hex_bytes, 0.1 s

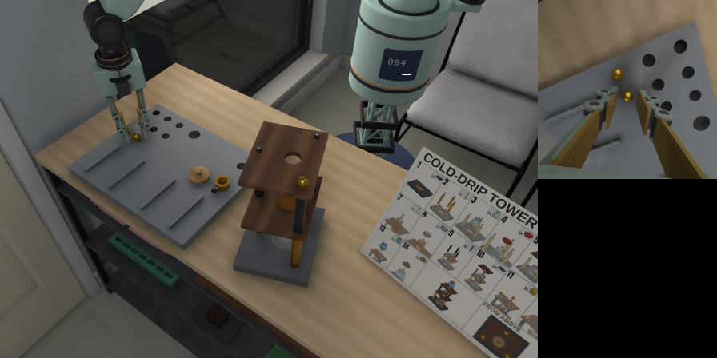R -382 894 995, 0 100 0, 92 0 38, 37. Base. Camera 1774, 1 74 67, 100 -1 0

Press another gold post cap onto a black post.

800800800800800800FF4800800800
